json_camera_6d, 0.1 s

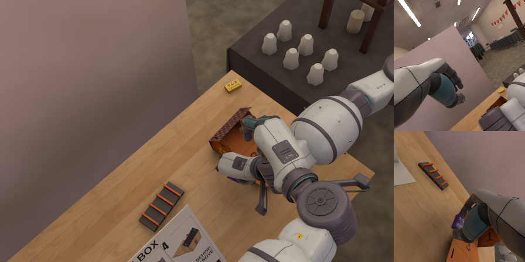R 116 130 1214, 15 28 95, -88 -40 26, 23, tips 21 30 153, 22 90 154, 9 56 79. L 131 22 870, -20 2 98, 44 90 8, 16, tips 21 -40 154, 30 -76 154, 6 -76 155. Base. Camera 1192, -8 -50 -86
{"right": {"position": [0.116, 0.130, 1.214], "rotation": [-0.452, 0.872, -0.188, -0.880, -0.400, 0.256], "gripper": 0.023, "thumb": [0.021, 0.030, 0.153], "index": [0.022, 0.090, 0.154], "middle": [0.009, 0.056, 0.079]}, "left": {"position": [0.131, 0.022, 0.870], "rotation": [0.877, -0.444, 0.187, 0.437, 0.896, 0.076], "gripper": 0.016, "thumb": [0.021, -0.040, 0.154], "index": [0.030, -0.076, 0.154], "middle": [0.006, -0.076, 0.155]}, "base": [0.000, 0.000, 0.000]}

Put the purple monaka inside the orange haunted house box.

{"right": {"position": [0.127, 0.125, 1.212], "rotation": [-0.312, 0.929, -0.199, -0.945, -0.280, 0.170], "gripper": 0.008, "thumb": [0.023, 0.042, 0.151], "index": [0.024, 0.076, 0.152], "middle": [0.009, 0.056, 0.079]}, "left": {"position": [0.131, 0.022, 0.870], "rotation": [0.876, -0.444, 0.188, 0.438, 0.896, 0.075], "gripper": 0.016, "thumb": [0.021, -0.040, 0.154], "index": [0.030, -0.077, 0.155], "middle": [0.006, -0.076, 0.155]}, "base": [0.000, 0.000, 0.000]}
